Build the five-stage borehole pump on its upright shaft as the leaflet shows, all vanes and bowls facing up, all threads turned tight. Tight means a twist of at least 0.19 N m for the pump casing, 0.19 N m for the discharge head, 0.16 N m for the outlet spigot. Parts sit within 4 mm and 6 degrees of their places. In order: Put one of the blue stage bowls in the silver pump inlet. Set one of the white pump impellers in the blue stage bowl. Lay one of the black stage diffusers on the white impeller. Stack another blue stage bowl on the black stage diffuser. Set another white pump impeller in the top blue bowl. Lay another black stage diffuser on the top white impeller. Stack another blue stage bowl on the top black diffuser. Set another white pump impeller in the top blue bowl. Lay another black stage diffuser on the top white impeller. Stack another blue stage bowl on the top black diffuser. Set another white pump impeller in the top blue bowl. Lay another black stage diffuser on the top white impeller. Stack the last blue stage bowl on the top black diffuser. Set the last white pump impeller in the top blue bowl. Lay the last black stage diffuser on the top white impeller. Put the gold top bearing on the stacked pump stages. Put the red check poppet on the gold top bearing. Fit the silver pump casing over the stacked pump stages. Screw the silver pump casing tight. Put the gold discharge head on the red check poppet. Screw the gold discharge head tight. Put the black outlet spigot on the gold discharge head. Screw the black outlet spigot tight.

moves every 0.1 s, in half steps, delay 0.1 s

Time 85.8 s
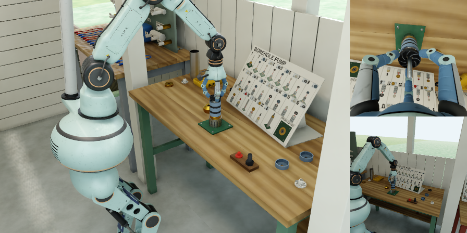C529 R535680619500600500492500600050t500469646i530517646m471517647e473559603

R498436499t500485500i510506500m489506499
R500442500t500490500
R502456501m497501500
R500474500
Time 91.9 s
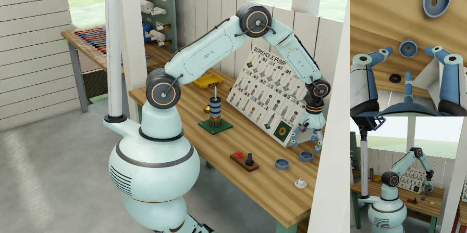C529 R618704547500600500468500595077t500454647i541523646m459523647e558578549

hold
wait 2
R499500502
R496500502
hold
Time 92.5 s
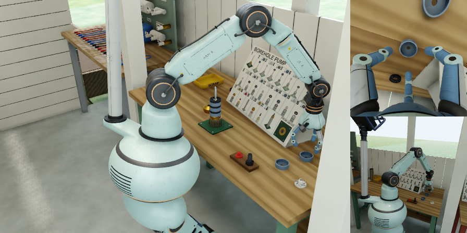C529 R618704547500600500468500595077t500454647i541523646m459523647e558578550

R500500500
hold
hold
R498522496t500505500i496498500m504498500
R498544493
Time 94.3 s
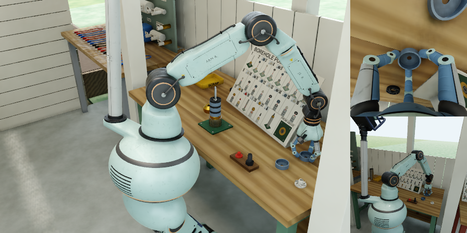C529 R618716546500600500468500595048t500470647i529517647m472516647e563586549

Ri487492495
R500494500m512493495
R500486500i488493496
R496472502
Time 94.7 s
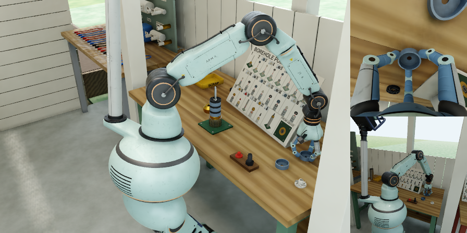C529 R618715546500600500468500595046t500471646i528516646m473516646e562585549

R492458507
R480444522
R466434537
R454430548
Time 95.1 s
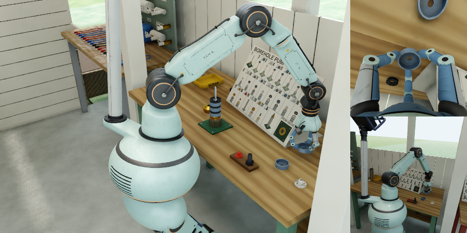C529 R615705549500600500468500595046t500471646i528516646m473515646e558579550

R448426556
R444424558
R441422558
R444424558
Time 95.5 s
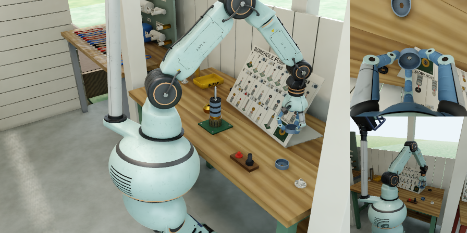C529 R603689561501600500468501595046t500471646i528516646m473515646e546564556

R444424561
R442430561
R439432564
R437442567
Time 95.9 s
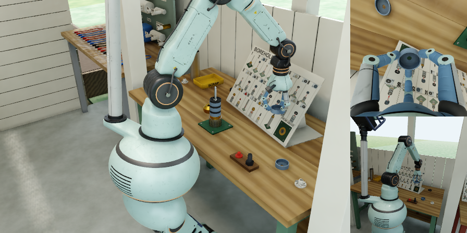C529 R589672576501600500468501595046t500471646i528516646m473515646e526551559

R433450572
R428462575
R425472578
R424482580
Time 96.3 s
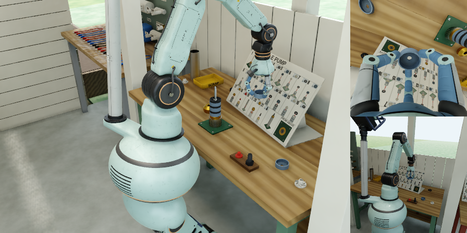C529 R574663592501600500468501595046t500471646i528516646m473515646e513545561

R424492580
R424498580
R423500582
R423502582
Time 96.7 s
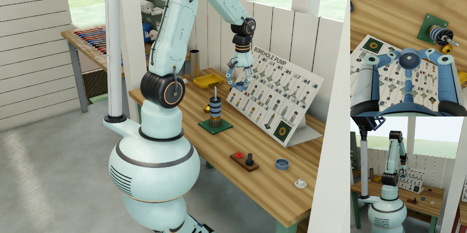C529 R558662609501600499468501595046t500471646i528516646m473515646e507544564

R424502580i487494495m512494496
R435502569
R451502553
R465502538
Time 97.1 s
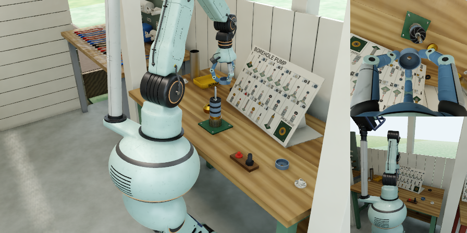C529 R545662622501600499468501595046t500471646i528516646m473515646e505544567

R480500522
R491500511
hold
R502500501502500501500
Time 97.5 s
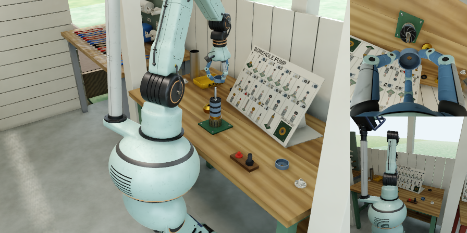C529 R541662627500600500468500595046t500471646i528516646m473515646e504545570

hold
hold
R495502493
R488504486
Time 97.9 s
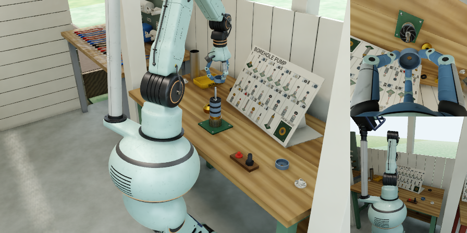C529 R541662627500600500468500595046t500471646i528516646m473515646e504545570

R478506470
R470510461
R478506470
R490504487
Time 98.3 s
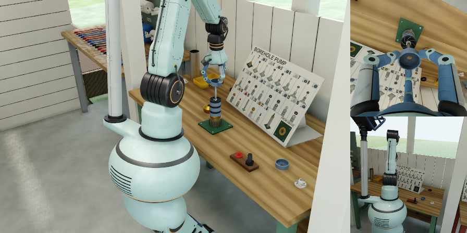C529 R536664620500600500468500595046t500471646i528516646m473515646e502543566

R500508497
R500512500
R500514500
R500514500m513495496
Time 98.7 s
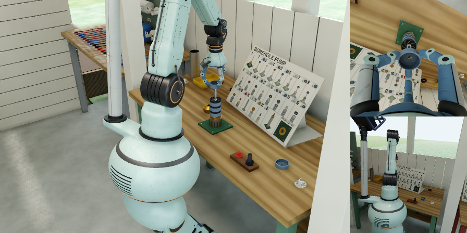C529 R536666619500600500468500595046t500471646i528516646m473515646e501543566

R500522500
R500534500
R500550500
R500556500
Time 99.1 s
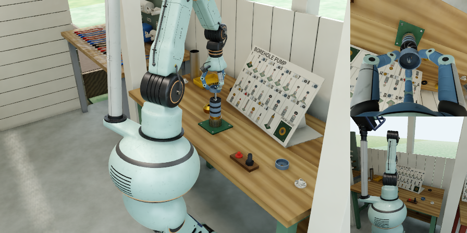C529 R536672619500600500468500595046t500471646i528516646m473516646e504544569

R500544500
R500530500
R500516500i486495496
R500508500
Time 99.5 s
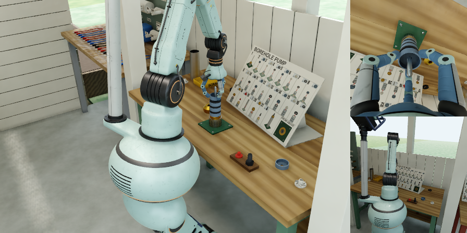C529 R536681619500600500468500595046t500471646i528516646m473516646e508548575

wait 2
R499500502t500504499i493497498m506497498
R500496500t500499500i500499500m501500500
R500484500t500498500i502501500m498501500
R500470500t500496500i503502500m497502500
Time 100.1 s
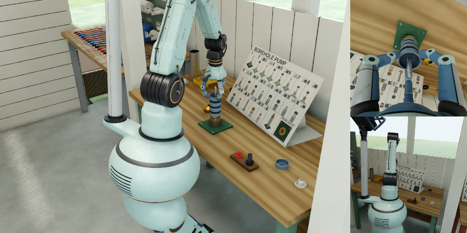C529 R536680619500600500468500595047t500470646i529516646m472516646e508548575

R500450500t500492500i505504500m495503500
R502436494m495503500
R518434471i502501500m497502500
R535444443
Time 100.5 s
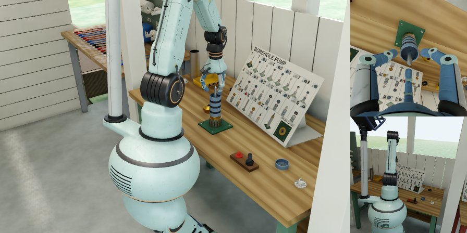C529 R536671619500600500468500595059t500463646i533519646m468519646e504544568

R545474424
R553508414
R554526413
R555532411
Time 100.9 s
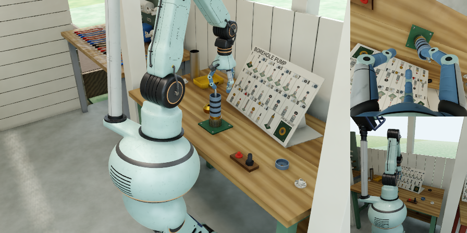C529 R545664604500600501468499595061t500461646i534519646m467519646e501541559

R552534411
R554538410
R555538411
R552538411
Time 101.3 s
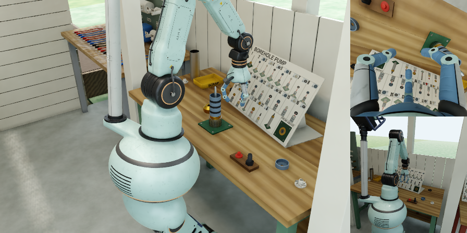C529 R556671585499600501468499595061t500461646i534519646m467519646e507542558

R552536411
R552536411
R554538410
R554538410
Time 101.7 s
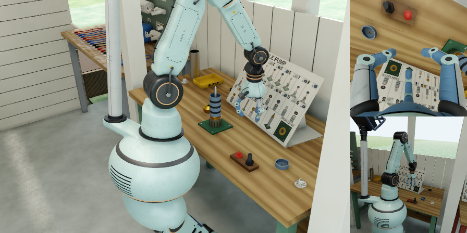C529 R567679566499600501468499595061t500461646i534519646m467519646e518546556

R554540410
R554538413
R554538410
R554538410
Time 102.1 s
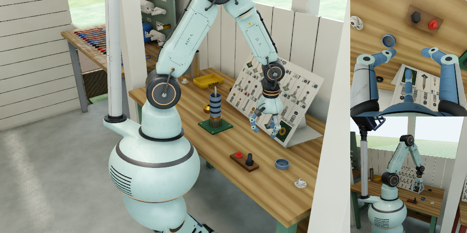C529 R579687547499600501468499595061t500461646i534519646m467519646e531552550

R554538410
R552538411
R552538411
R550536415
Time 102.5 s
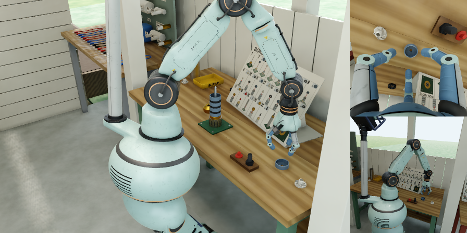C529 R590695527499600501468499595061t500461646i534519646m467519646e543560540

R544530425
R534524441
R524518460
R513510477
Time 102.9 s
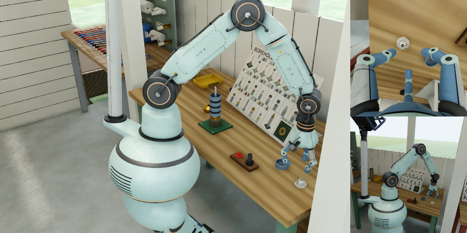C529 R599701512499600501468499595061t500461646i534519646m467519646e551569531

R507504491
R502502497498500499500
hold
hold
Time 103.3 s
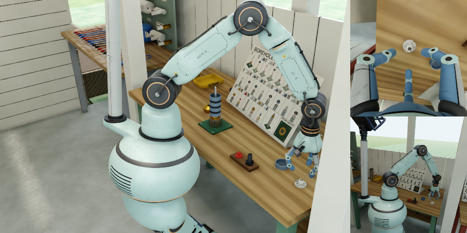C529 R601702508500600500468500595061t500461646i534519646m467519646e553571529

R496514499t500505500i495498500m505497500
R490528497t500511500i490495500m510494500
R491538498t500511500i490494500m510494500
R494540498t500511500i490494500m510494500
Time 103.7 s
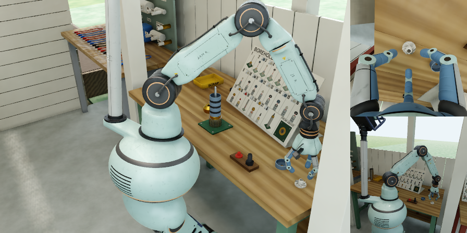C529 R600705508500600500468500595052t500466646i530517646m470517647e554572529

R498536499t500501500i499499500m502499500
R500528500t500504499i495497498m506496498
R500518500t500504500i496498500m504498500
R500510500t500504500i497498500
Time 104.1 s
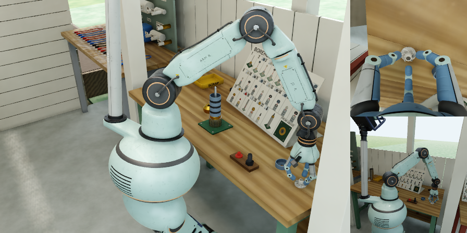C529 R599713508500600500468500595036t500474646i523513646m478513646e557577528

Rt500503501i498499501
Rt500502500i498499500m503498499
Rt500506498i492496497m508495496
Rt500500501i499500500m499500500
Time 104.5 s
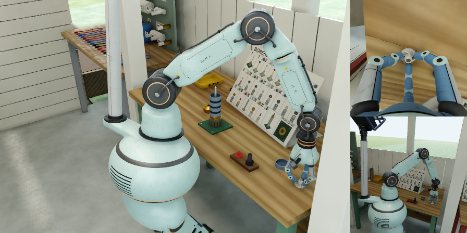C529 R600714508500600500468500595026t500479646i519511646m482510646e558578527

Rt500503501i497498501m502499501
Rt500502501
Rt500505500i497498501
Rt500505500i496497500m504498500
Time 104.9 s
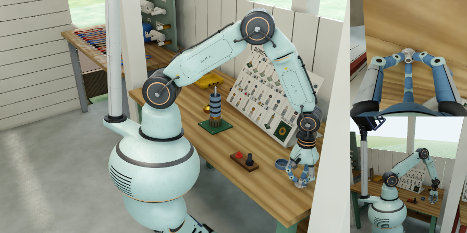C529 R599714508500600500468500595019t500482647i516509647m485509646e558578527

Rt500505500i495497500m504498500
Rt500505500i495497500m504498500
Rt500503498i497498498m503498498
Rt500506497i492496495m507496496
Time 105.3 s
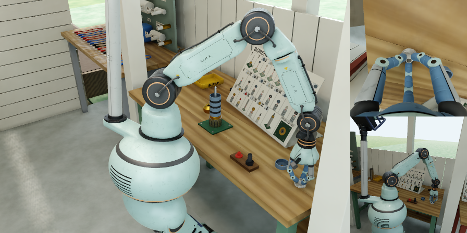C529 R599714508500600500468500595012t500487647i513507647m487507647e558578527

Rt500509494i488494492m511494493
R500494500t500509495
R499486502t500508496
R496474505i490493494
R493462512
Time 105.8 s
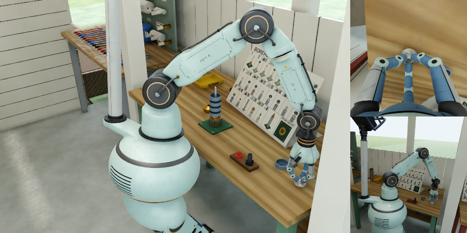C529 R599712508500600500468500595010t500488646i512507646m488507646e557577528

R481456533
R468456556
R459456575
R453458582
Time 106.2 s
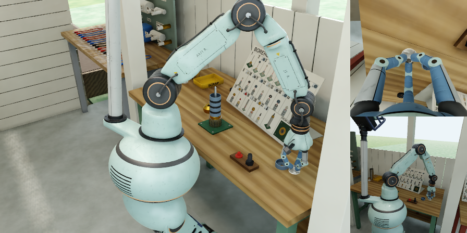C529 R594703517500600500468500595010t500487646i512506646m488507646e551568533

R449458587
R449458587
R450458588
R449458590
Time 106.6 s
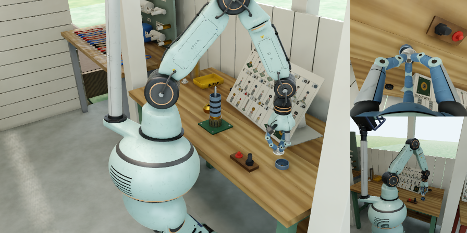C529 R584694535500600499468501595010t500487646i512506646m488507646e540558544

R449458587
R450458585
R450456588
R450458588
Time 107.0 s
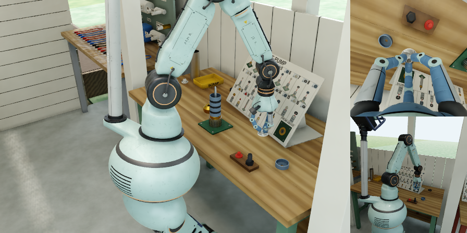C529 R573684554501600499468501595010t500487646i512506646m488507646e527550552

R450458585
R450458585
R449458587
R452458587
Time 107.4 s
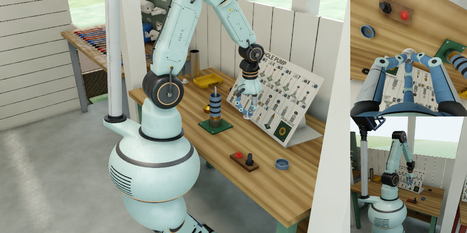C529 R562675573501600499468501595010t500487646i512506646m488507646e513544557

R452458587
R449458590
R449462590
R448466591
